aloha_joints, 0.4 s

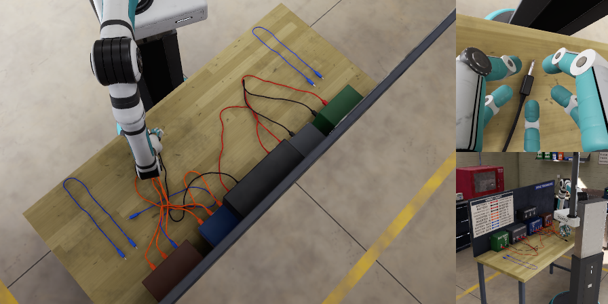R joints 15 71 94 -8 60 -75, 358 -111 71, -71 7 -70, 31 93 -22, 46, tips 0 -31 147, 30 -9 147, 18 25 147, -18 25 147, -29 -10 147. Torso joints 932. Base. Camera 894 -44 1351, -27 15 -95, 37 93 4
[0.264, 1.236, 1.637, -0.140, 1.056, -1.306, 0.29, 0.000, -0.031, 0.147, 0.030, -0.009, 0.147, 0.018, 0.025, 0.147, -0.018, 0.025, 0.147, -0.029, -0.010, 0.147, 0.932, 0.000, 0.000, 0.000]

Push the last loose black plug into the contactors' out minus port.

[0.243, 1.249, 1.636, -0.175, 1.043, -1.315, 0.29, 0.000, -0.031, 0.147, 0.030, -0.009, 0.146, 0.018, 0.025, 0.147, -0.019, 0.026, 0.147, -0.030, -0.010, 0.147, 0.932, 0.000, 0.000, 0.000]
